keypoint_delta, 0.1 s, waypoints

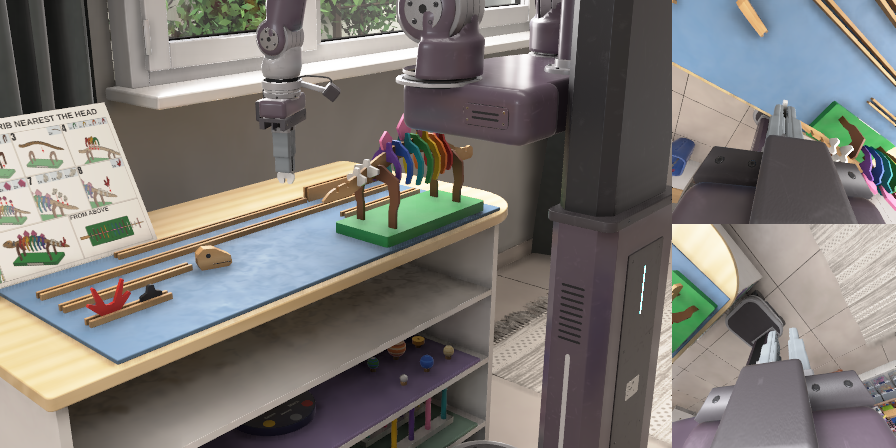R 528 272 1758, 0 100 0, 95 0 31, 16. L -96 358 1423, 0 100 3, 34 -3 94, 5. Base. Camera 1280, -1 31 95, 100 2 0

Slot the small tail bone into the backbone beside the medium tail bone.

R501500500499499501499499501 L601499566507500484497499501 B500500500
